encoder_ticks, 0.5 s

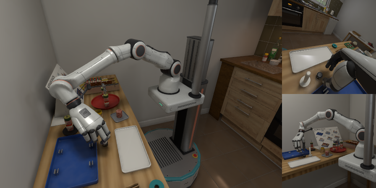R joints -15 55 55 1 105 -140, 635 278 930, -13 -6 -99, -46 89 0, 39, tips 21 36 177, 33 97 178, 9 97 178, -14 57 94, -30 55 85. Torso joints 535. Base. Camera 679 871 1481, -36 -80 -48, -91 41 0
1877,2679,2676,2062,3248,451,39,21,36,177,33,97,178,9,97,178,-14,57,94,-30,55,85,535,0,0,2048

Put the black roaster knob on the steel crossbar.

1879,2673,2745,2091,3184,437,39,21,36,177,33,97,178,9,97,178,-14,57,94,-30,55,85,535,0,0,2048
